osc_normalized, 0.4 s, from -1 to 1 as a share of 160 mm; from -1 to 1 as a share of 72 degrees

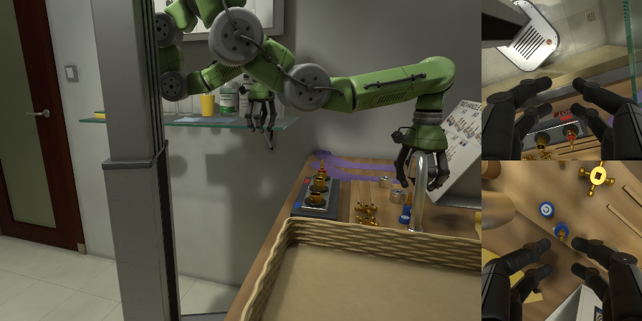R 583 -168 92, 0 0 -100, -22 98 0, 23, tips 18 -20 146, 18 20 147, -18 20 147, -18 -20 147. L 244 170 190, 0 0 -100, 70 71 0, 24, tips 18 20 147, 18 -20 147, -18 -20 147, -18 20 147. Base. Camera 92 -827 345, 8 96 -26, 100 -8 -1

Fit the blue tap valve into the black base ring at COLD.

[0.002, -0.030, -0.169, 0.000, 0.003, -0.203, 0.63, 0.000, 0.000, 0.000, 0.000, 0.000, 0.000, 0.000, 0.000, 0.000, 0.000, 0.000, 0.000, 0.000, 0.000, 0.000, 0.000, 0.000, 0.000, 0.62, 0.000, 0.000, 0.000, 0.000, 0.000, 0.000, 0.000, 0.000, 0.000, 0.000, 0.000, 0.000, 0.000, 0.000, 0.000]
